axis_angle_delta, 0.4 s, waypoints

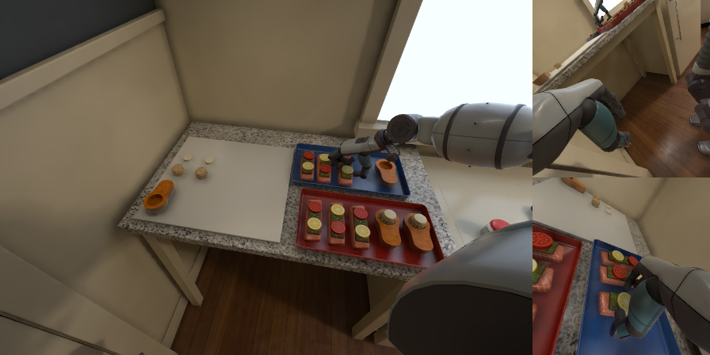R 549 -558 932, 0 -1 -100, 86 50 0, 27, tips 24 25 133, 25 91 135, 9 54 91. L 271 244 787, 5 -7 -100, -49 87 -8, 35, tips 22 -30 153, 30 -85 155, 6 -86 154. Base. Head -25 46. Camera 112 -34 1542, 63 -29 -72, -42 -91 0

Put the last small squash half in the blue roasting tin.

right position: 0.0 0.0 0.9; rotation: -0.13 -0.10 -0.99 0.5; gripper: 2.8; thumb: 0.1 -0.1 0.0; index: 0.0 0.2 0.0; middle: 0.0 0.0 0.1
left position: 0.0 0.0 0.0; rotation: -0.52 0.00 -0.85 0.4; gripper: 3.5; thumb: 0.0 0.0 0.0; index: 0.1 -0.1 -0.1; middle: 0.0 0.0 0.0
base: 0.0 0.0 0.0
head: 0.1 0.0
